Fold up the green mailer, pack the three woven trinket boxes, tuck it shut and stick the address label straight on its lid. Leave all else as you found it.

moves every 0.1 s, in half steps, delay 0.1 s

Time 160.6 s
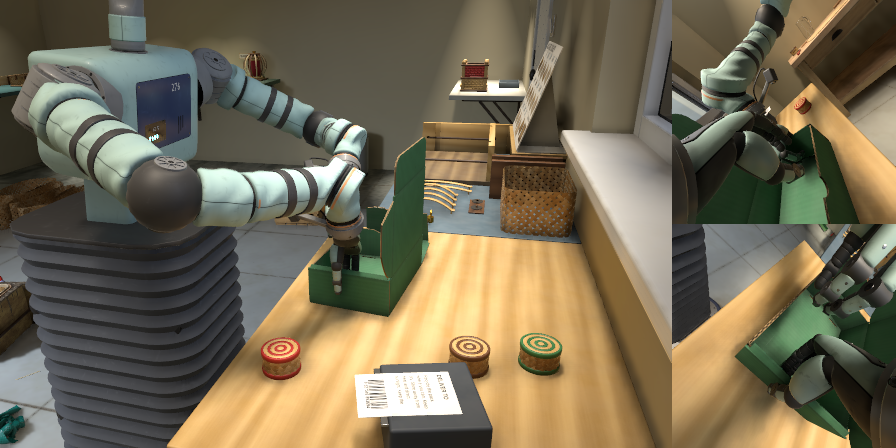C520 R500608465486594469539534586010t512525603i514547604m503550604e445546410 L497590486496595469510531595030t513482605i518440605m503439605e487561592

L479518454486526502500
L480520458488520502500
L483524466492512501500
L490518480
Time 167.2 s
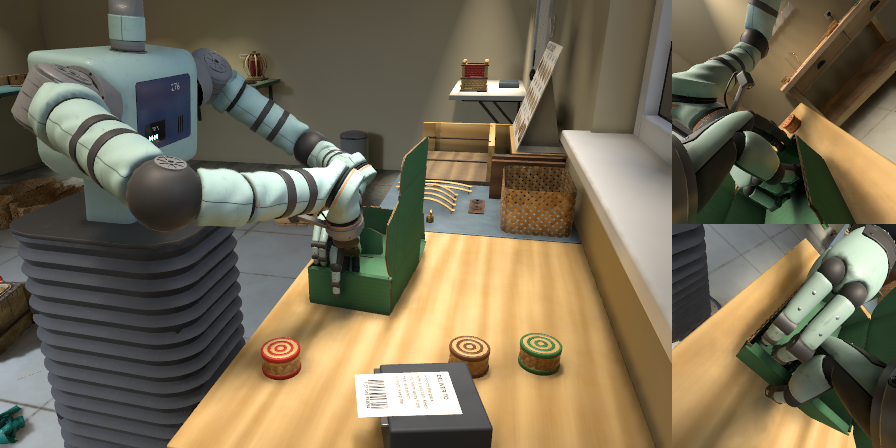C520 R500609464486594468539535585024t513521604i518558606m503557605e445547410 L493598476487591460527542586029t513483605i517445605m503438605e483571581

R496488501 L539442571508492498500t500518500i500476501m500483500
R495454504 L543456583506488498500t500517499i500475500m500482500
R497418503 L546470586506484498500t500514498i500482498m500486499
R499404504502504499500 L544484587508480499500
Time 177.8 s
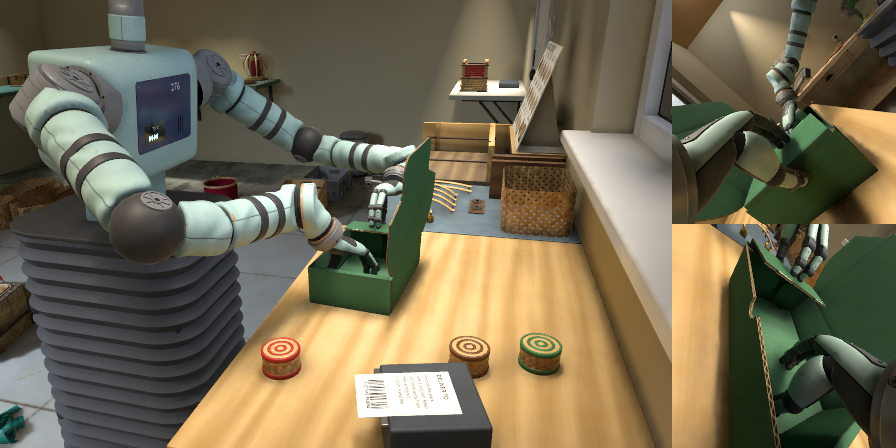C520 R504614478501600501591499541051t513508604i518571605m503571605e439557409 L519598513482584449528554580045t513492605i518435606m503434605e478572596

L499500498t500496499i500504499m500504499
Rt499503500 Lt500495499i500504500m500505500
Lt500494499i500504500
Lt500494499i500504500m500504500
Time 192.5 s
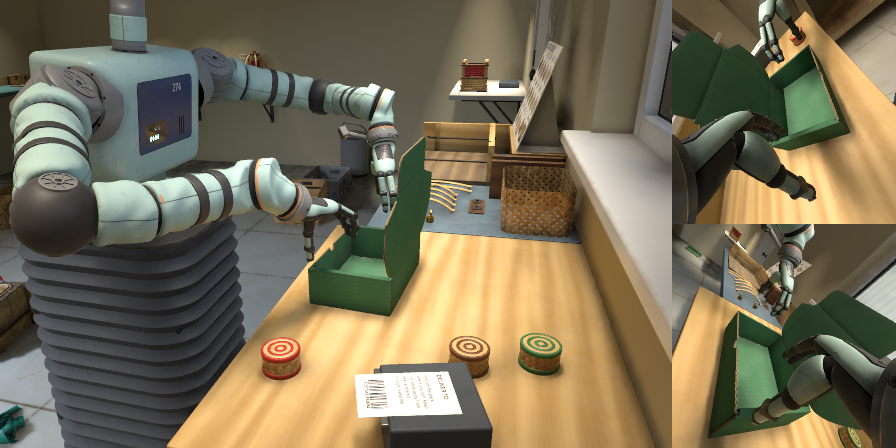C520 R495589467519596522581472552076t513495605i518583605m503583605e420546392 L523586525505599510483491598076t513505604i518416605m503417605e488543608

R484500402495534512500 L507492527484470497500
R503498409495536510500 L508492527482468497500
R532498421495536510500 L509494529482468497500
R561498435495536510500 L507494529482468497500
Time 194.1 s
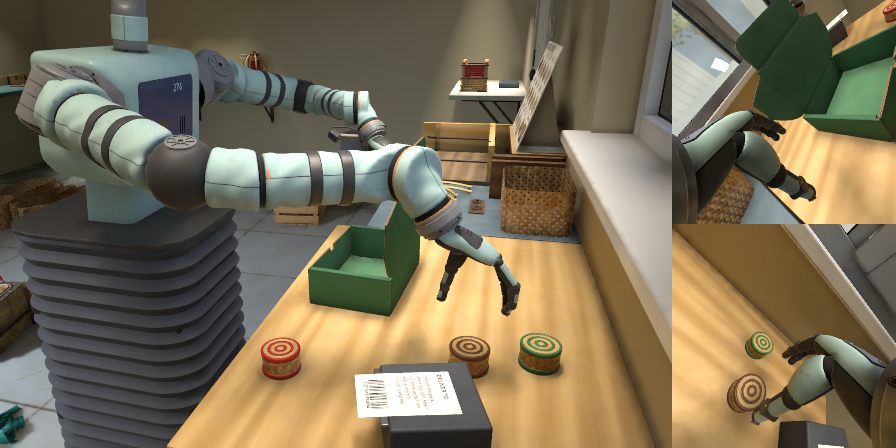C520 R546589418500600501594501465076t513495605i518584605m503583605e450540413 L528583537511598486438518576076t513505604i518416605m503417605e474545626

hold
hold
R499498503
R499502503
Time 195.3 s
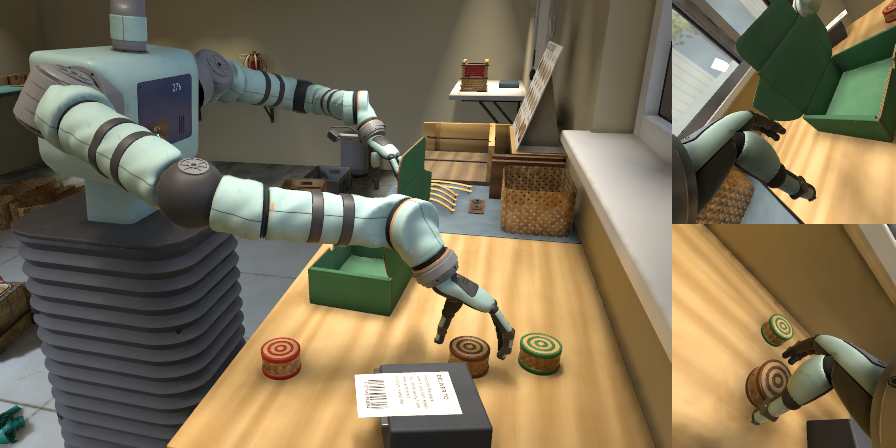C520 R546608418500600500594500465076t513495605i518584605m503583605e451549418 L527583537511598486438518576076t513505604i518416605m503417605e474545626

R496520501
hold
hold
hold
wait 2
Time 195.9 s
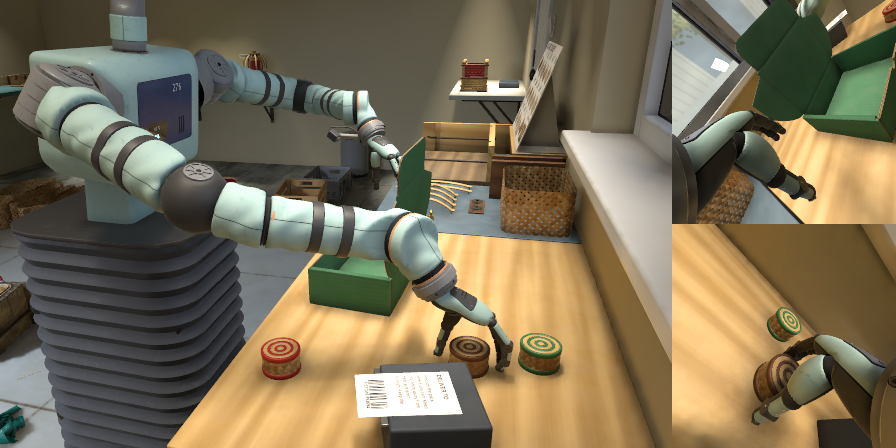C520 R546612418500600500594500465076t513495605i518584605m503583605e452551420 L527583537511598486438518576076t513505604i518416605m503417605e474545626

R495494497
hold
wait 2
Rt500504500i500495500m500495500
hold
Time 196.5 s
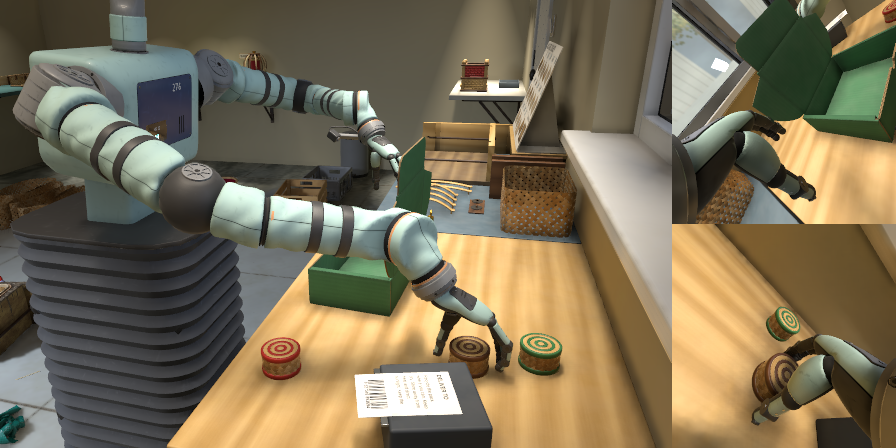C520 R546612417500600500594500465076t513495605i518584605m503583605e451551420 L527583537511598486438518576076t513505604i518416605m503417605e474545626

Ri500495500m500495500
Rt500503499i500496500m500495500
Rt500503500i500495500m500495500
Rt500504500i500495500m500495500
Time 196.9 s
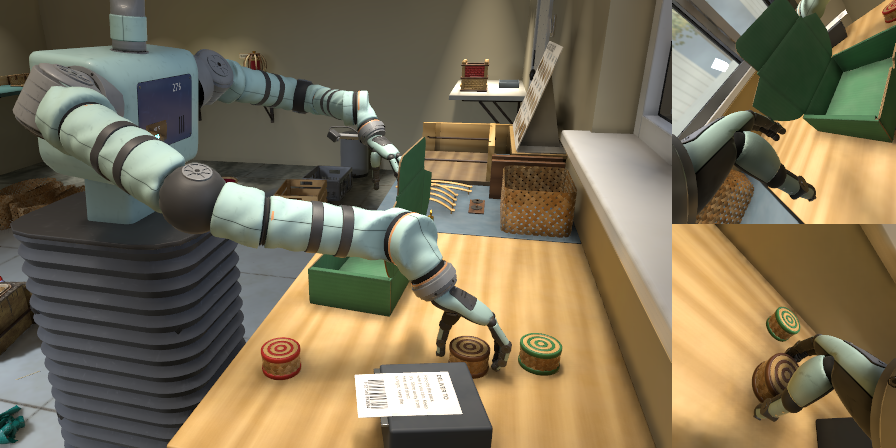C520 R546612417500600500594500465065t513499605i518577605m503577605e451551420 L527583537511598486438518576076t513505604i518416605m503417605e474545626

Rt500505500i500495500m500495500
Ri500495500m500495500
Rt500504500i500495500m500495500
Rt499500500i501500500m500500501
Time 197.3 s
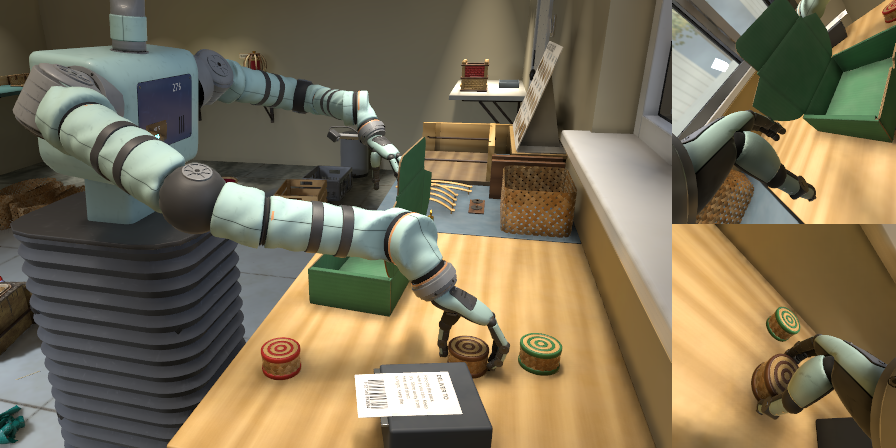C520 R546612417500600500594500465055t513504605i518572605m503572605e451551420 L527583537511598486438518576076t513505604i518416605m503417605e474545626

Rt500505500i500498500m500499500
Rt500510500i500496500
Rt501512500i499493500m500497499
Rm500496499
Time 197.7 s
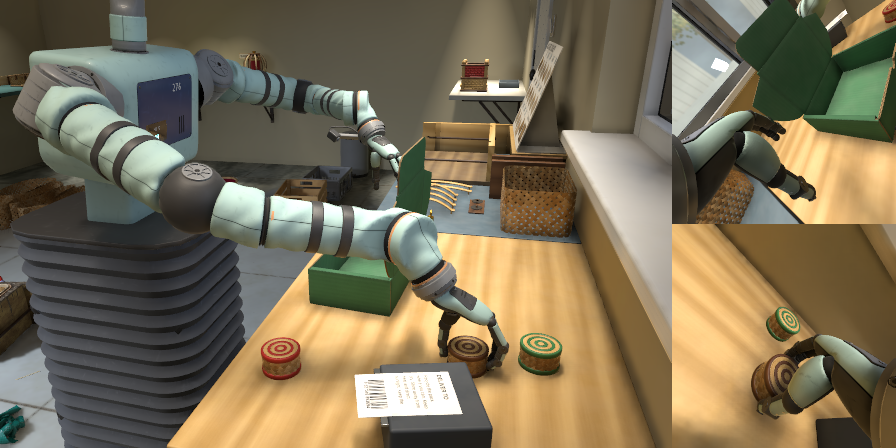C520 R546612417500600500594500465054t513505605i518571605m503571605e451551420 L527583537511598486438518576076t513505604i518416605m503417605e474545626

R496484501t501511499i500492499m500495499e504488499
R496462501
R496442499
R496430501t500512500
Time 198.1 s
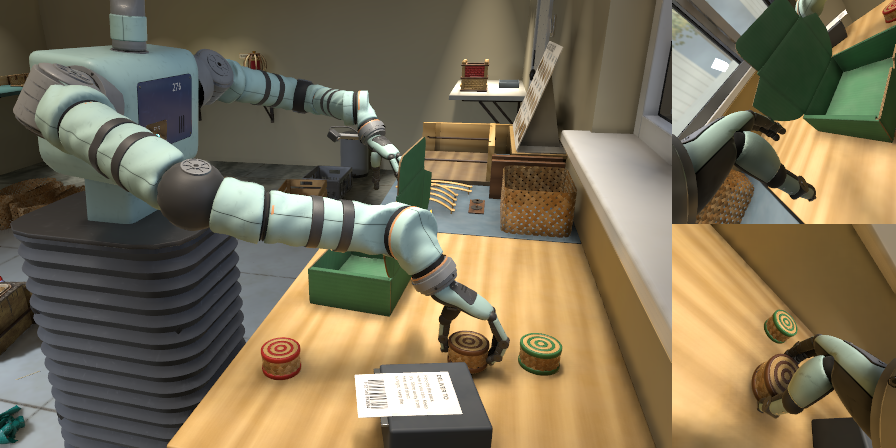C520 R546609417500600500594500465052t513505604i518570605m503570605e451549418 L528583537511598486438518576076t513505604i518416605m503417605e474545626

R498422501
R497418499
R496434499
R496468499
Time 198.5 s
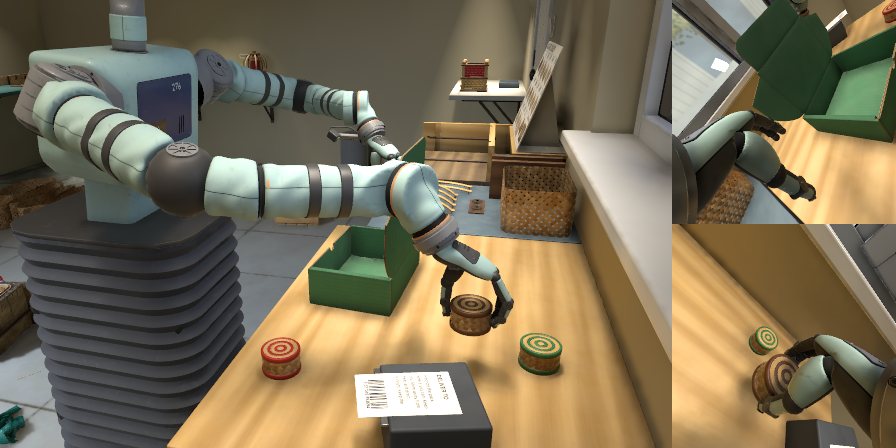C520 R546593417500600500594500465052t513505605i518570605m503570605e450542414 L527583537511598486438518576076t513505604i518416605m503417605e474545626

hold
hold
R498498501
hold
R476496510
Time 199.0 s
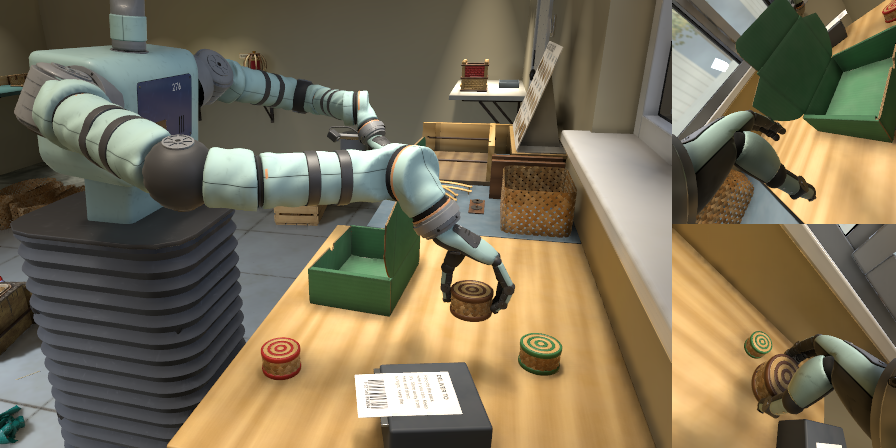C520 R546589417500600500594500465052t513505605i518570605m503570605e450540413 L527583537511598486438518576076t513505604i518416605m503417605e474545626

R437496526e461498456
R411496538
R403498543
R403498543
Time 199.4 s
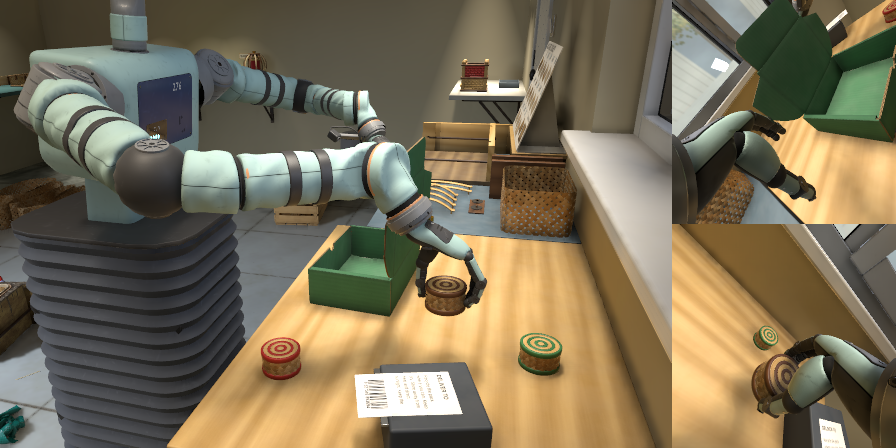C520 R535589422501600500593499465052t513505605i518570605m503570605e442540404 L528583537511598486438518576076t513505604i518416605m503417605e474544626

R404498543
R405498545
R406498549
R418498559
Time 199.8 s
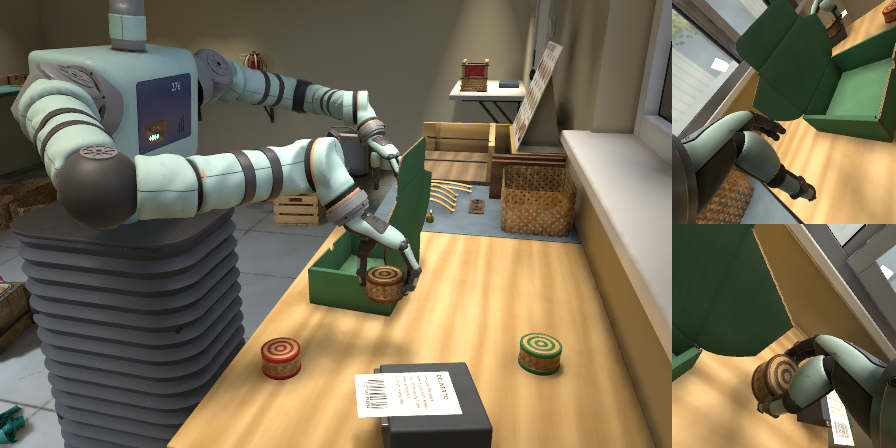C520 R514589432501600500593499465052t513505605i518570605m503570605e431540396 L527583537511598486438518576076t513505604i518416605m503417605e474545626

R438498576
R468496590e542508527
R497496597t502512500i499493500
R517498600
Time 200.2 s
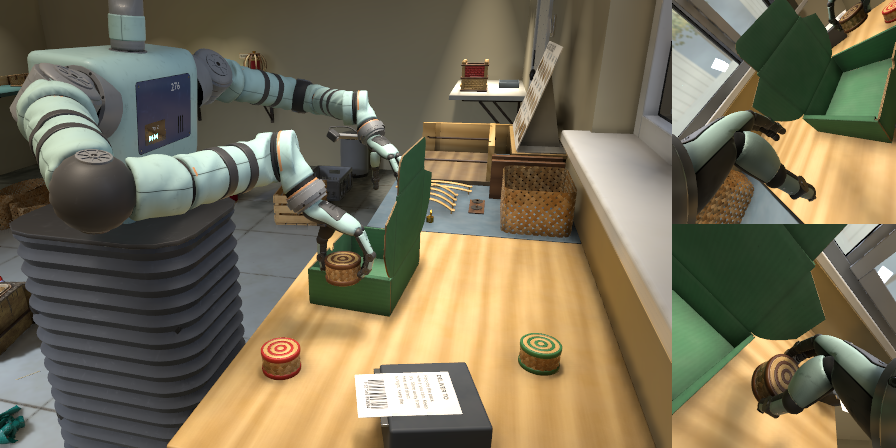C520 R501589448501600500593499464052t513505605i518570605m503570605e432541397 L527583537511598486438518576076t513505604i518416605m503417605e474545626

R523496600
R523496600
R521496598
R523496598
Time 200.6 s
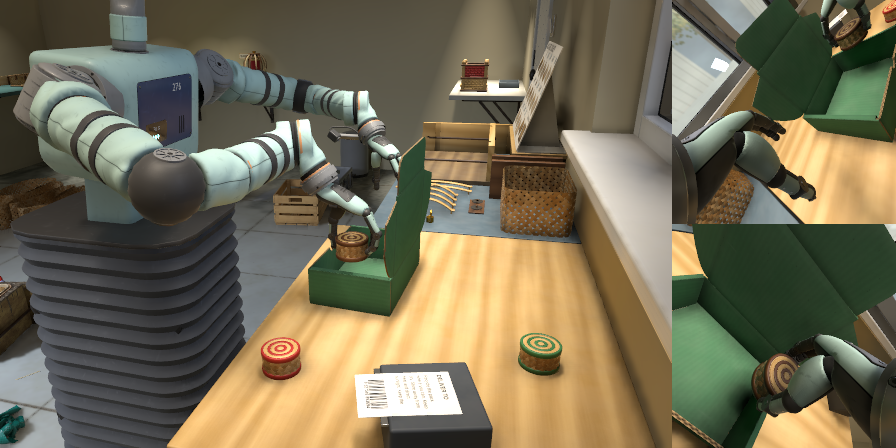C520 R506589470500600500593500464052t514506605i518570605m503570605e448544412 L528583537511598486438518576076t513505604i518416605m503417605e474545626

R523496598t499511500
R523496598
R523496598
R517512574
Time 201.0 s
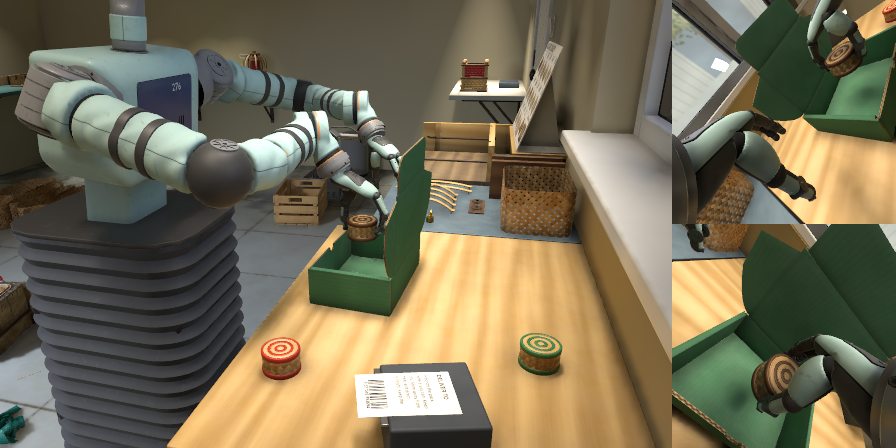C520 R511589492500600500593500464052t514505605i518570605m503570605e459545431 L527583537511598486438518576076t513505604i518416605m503417605e474545626

R506542532
R499560503
R496560495
R497552497
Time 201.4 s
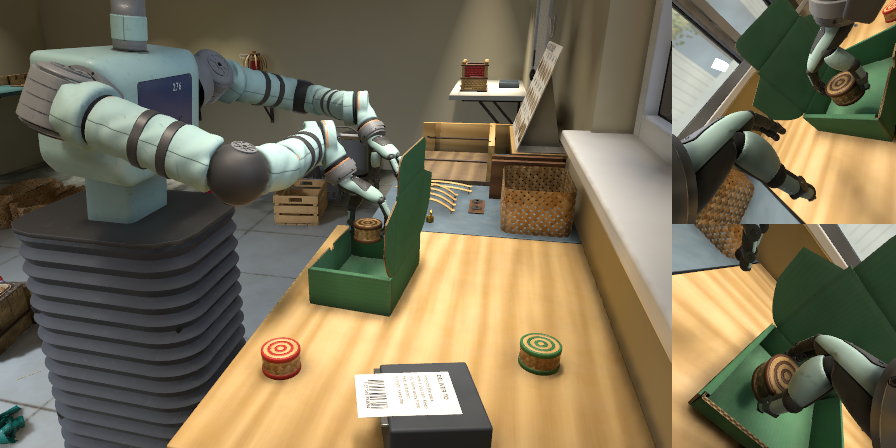C520 R514597502500600500593500464052t513505605i518570605m503570605e461550441 L527583537511598486438518576076t513505604i518416605m503417605e474545626

R497544499
R496536499e495512504
R497528499
R497520499
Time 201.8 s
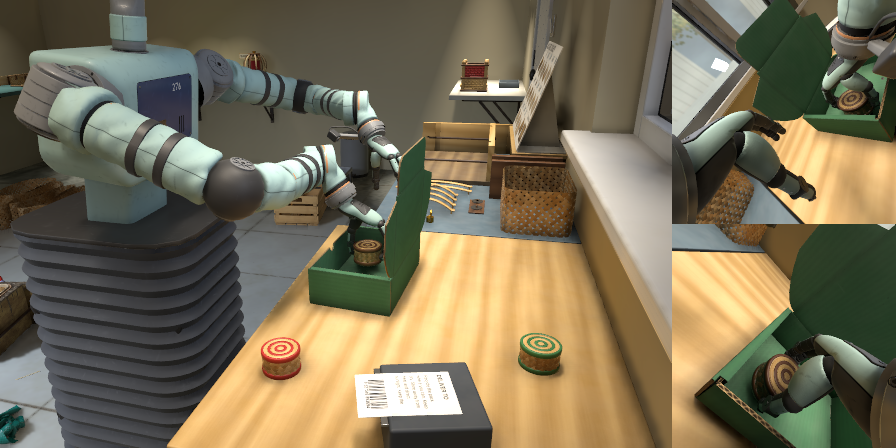C520 R514608502500600500594500465052t513505605i518570605m503570605e460555442 L527583537511598486438518576076t513505604i518416605m503417605e474545626

hold
hold
hold
hold
Rt500509500i500495500m501497500
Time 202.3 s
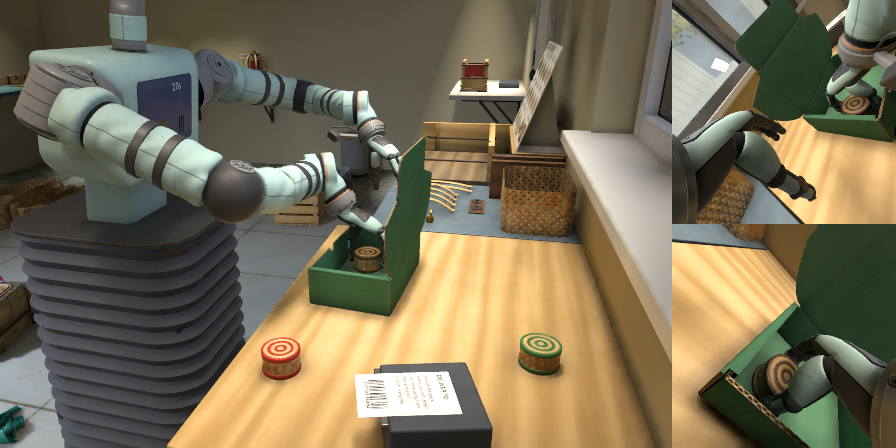C520 R514611502500600500594500465052t513505605i518570605m503570605e459556443 L527583537511598486438518576076t513505604i518416605m503417605e474545626

Rt500503500i500498500m500499500
Rt500499500i500501500m500501500
Rt500499500i500501500m500501500
Rt500498500i500502500m500502500
Rt500498500i500503500m500503500
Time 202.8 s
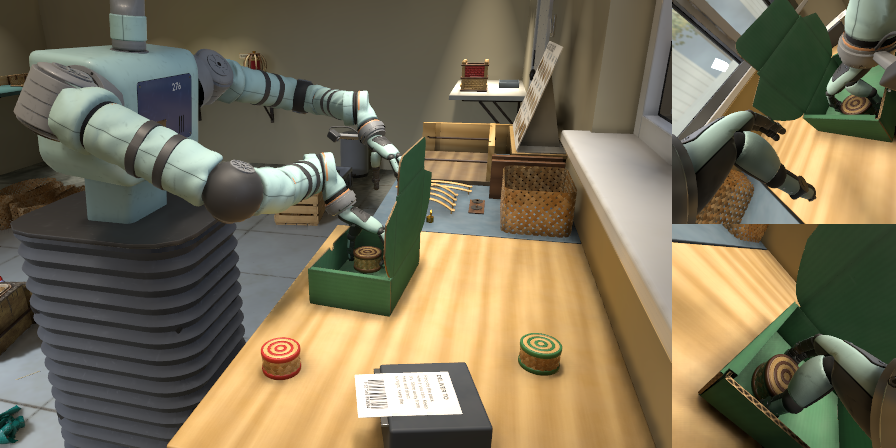C520 R514611502500600500594500465055t513504605i518572605m503572605e459556443 L527583537511598486438518576076t513505604i518416605m503417605e474545626

Rt500494500i500507500m500507500
Rt500495500i500507500m500507500
Rt500498500
hold
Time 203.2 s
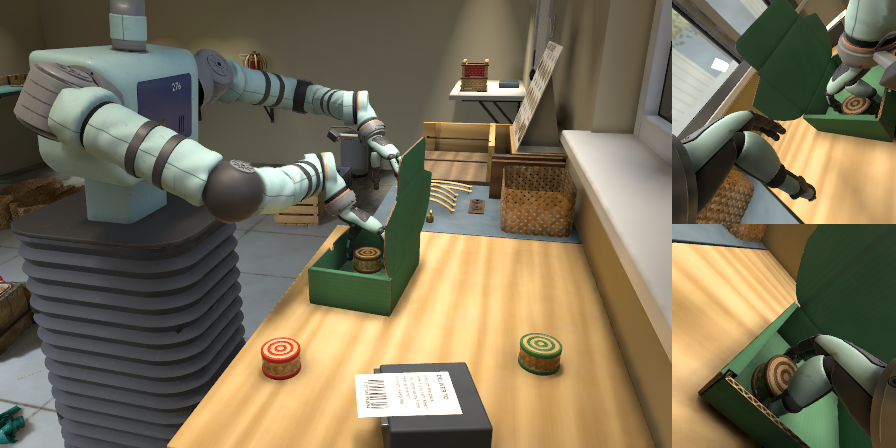C520 R514611502500600500594500465066t513499605i518578606m503578605e459556443 L527583537511598486438518576076t513505604i518416605m503417605e474545626

R497490499
R497450497
R496410493
R488402475500498500500
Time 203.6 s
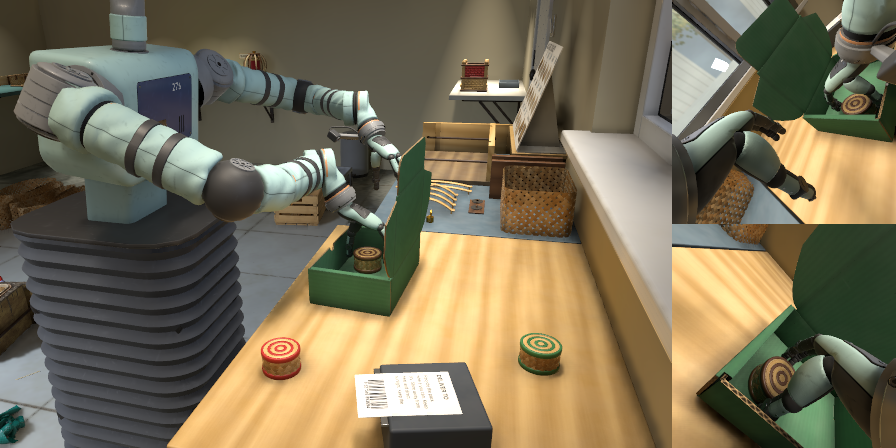C520 R514606502500600500594500465068t513499605i518580605m503580605e460554442 L528583537511598486438518576076t513505604i518416605m503417605e474545626

R477416453500494500500e499454444
R467446429500492500500
R458474408501492502500
R453490399501492502500
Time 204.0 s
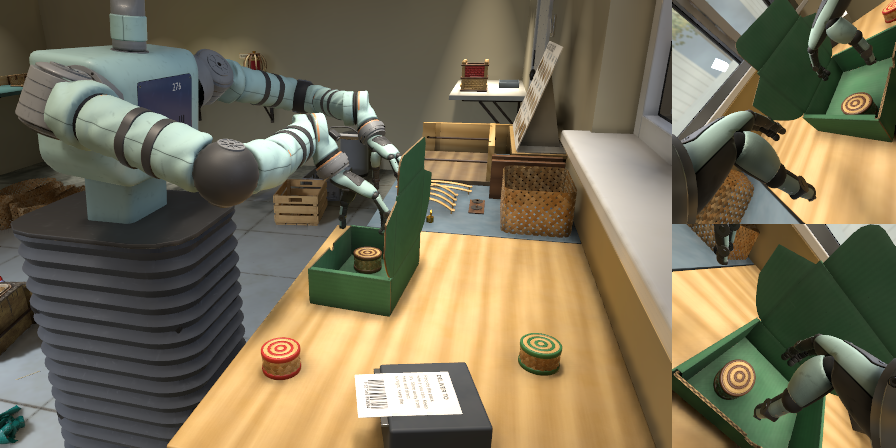C520 R510590492501600501595500468068t513499605i518580605m503580605e459546429 L527583537511598486438518576076t513505604i518416605m503417605e474545626

R453498397498492501500
R453500399498492501500
R453500399499492503500
R453498399500492500500
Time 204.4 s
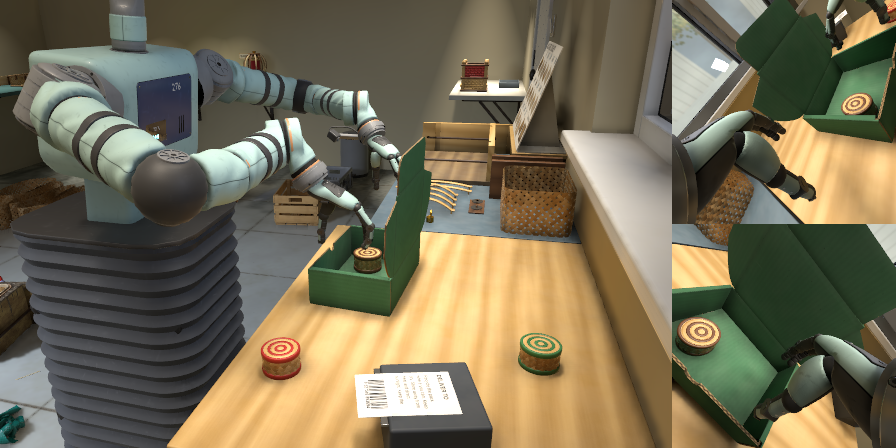C520 R500589470501600501597500474068t513499605i518580605m503580605e444544408 L527583537511598486438518576076t513505604i518416605m503417605e474545626

R454498401500490500500
R454498401499490503500
R454498401499492503500
R454498401500492500500
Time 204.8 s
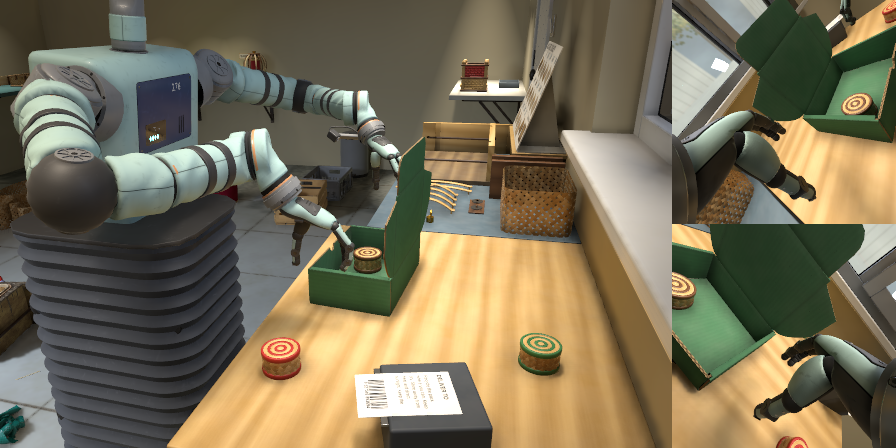C520 R490589448500600500598500482068t513499605i518580605m503580605e423538392 L527583537511598486438518576076t513505604i518416605m503417605e474545626

R454498401500492500500
R454500401500492500500
R458498408500492500500
R474496445
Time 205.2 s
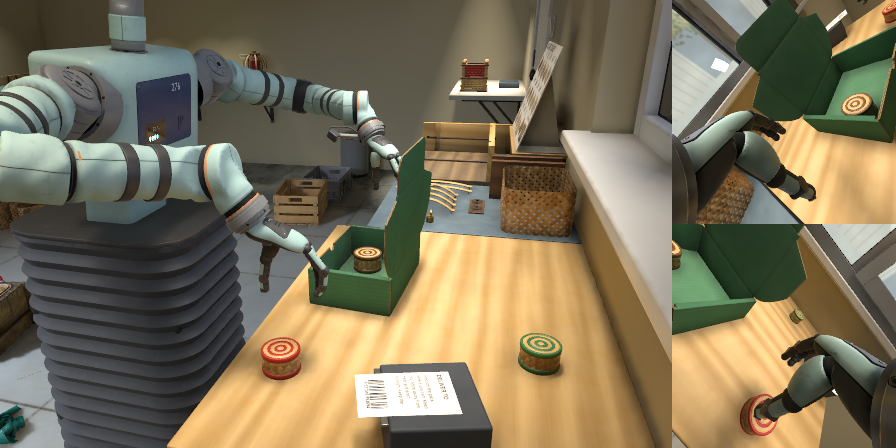C520 R480589426500600500599500488068t513499605i518580605m503580605e399526384 L527583537511598486438518576076t513505604i518416605m503417605e474545626

R493496483
R500498500
hold
hold
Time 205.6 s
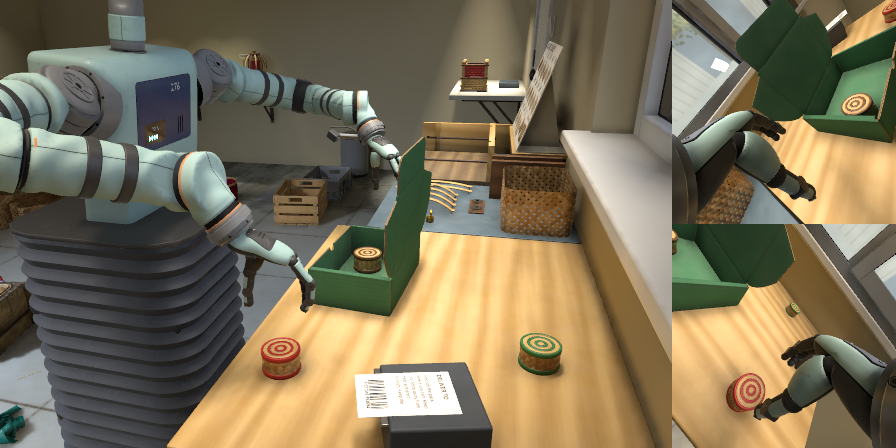C520 R477589419500600501599500490068t513499605i518580605m503580605e393521384 L527583537511598486438518576076t513505604i518416605m503417605e474545626

hold
hold
R499500503
hold
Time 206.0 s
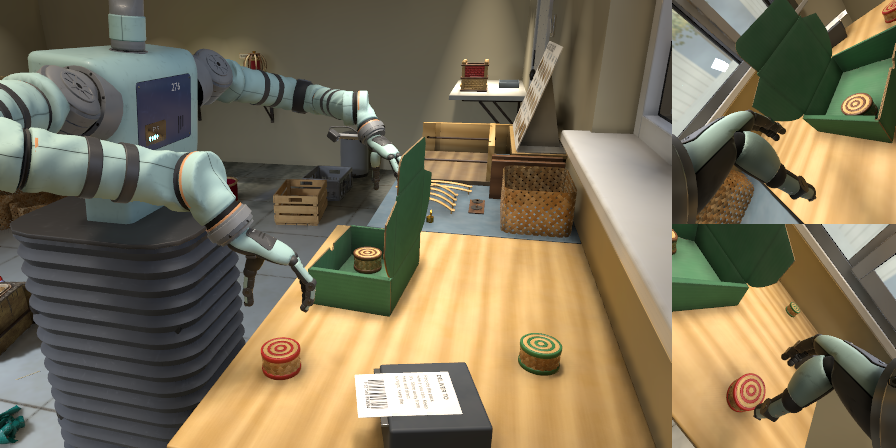C520 R477589419500600501599500490068t513499605i518580605m503580605e393521384 L527583537511598486438518576076t513505604i518416605m503417605e474545626

hold
hold
R496524501t500496500i500504500m500504500
R496554501
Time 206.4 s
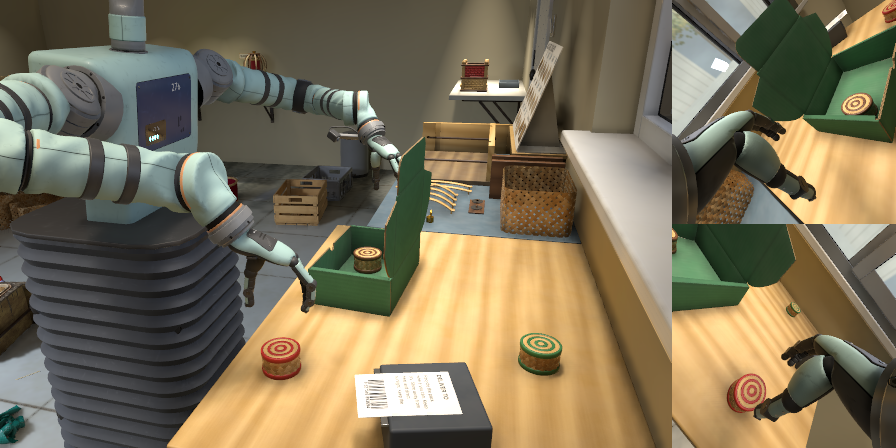C520 R477590419500600500599500490068t513499605i518580605m503580605e394522384 L527583537511598486438518576076t513505604i518416605m503417605e474545626

R498560501
R498556501e513536502
R499548503
R499540503
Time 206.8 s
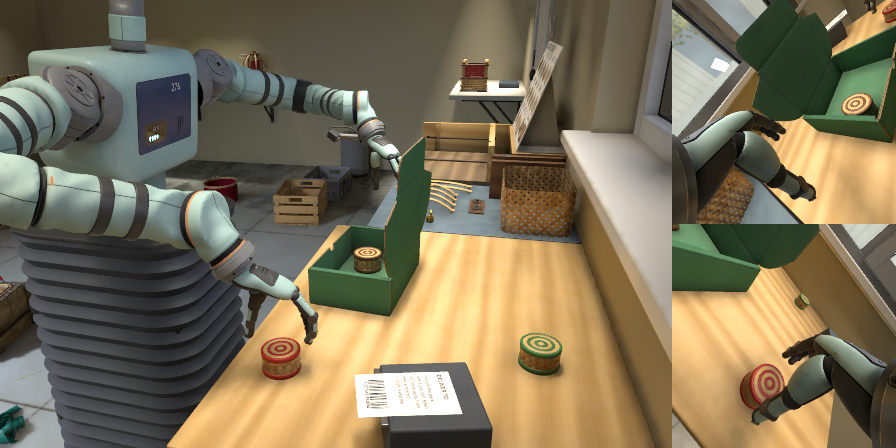C520 R477604419500600501599500490076t513495605i518584605m503583605e396530384 L527583536511598486438518576076t513505604i518416605m503417605e474545626

R496538501
R498534501
R498520501
hold
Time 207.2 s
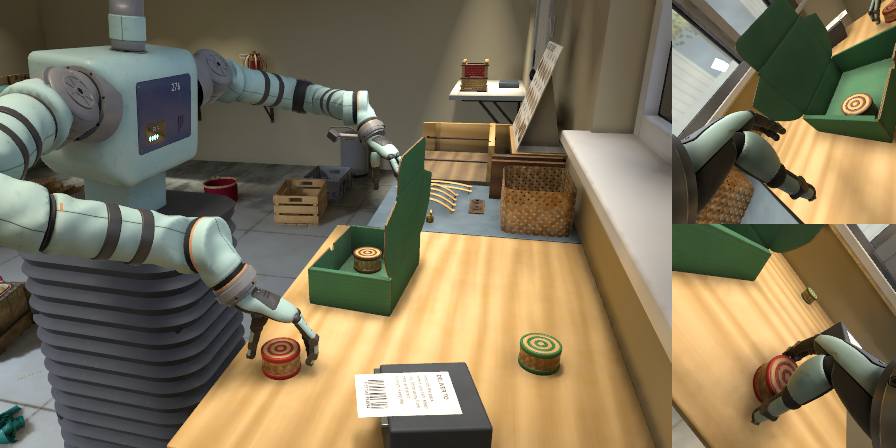C520 R477612419500600501599500490076t513495605i518584605m503583605e397536384 L527583537511598486438518576076t513505604i518416605m503417605e474545626

hold
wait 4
R500496500
hold
hold
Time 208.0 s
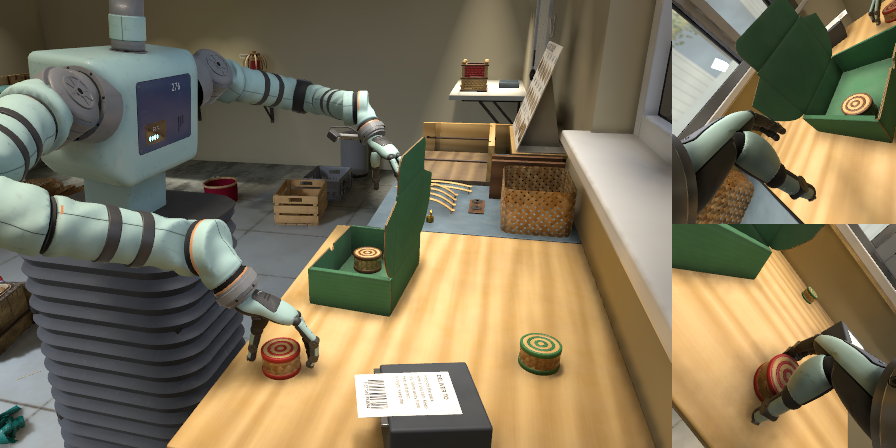C520 R477612419500600501599500490076t513495605i518584605m503583605e397537385 L527583537511598486438518576076t513505604i518416605m503417605e474545626

hold
Rt500504500i500495500m500495500
hold
Ri500496500m500495500
Rt500503499i500496500m500495500
Rt500503500i500496500m500495500
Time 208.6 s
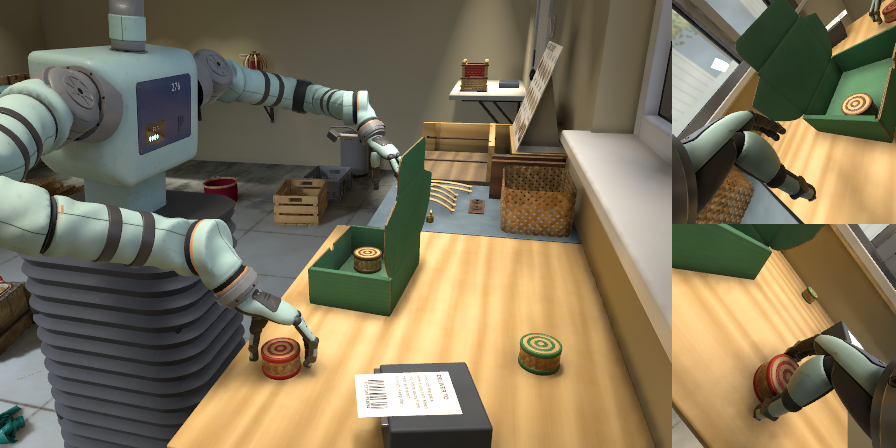C520 R477612419500600501599500490067t513499605i518579606m503579605e397537385 L527583537511598486438518576076t513505604i518416605m503417605e474545626

Rt500504500i500496500m500495500
Rt500505500i500496500m500495500
Ri500496500m500495500
Rt500504500i500496500m500495500
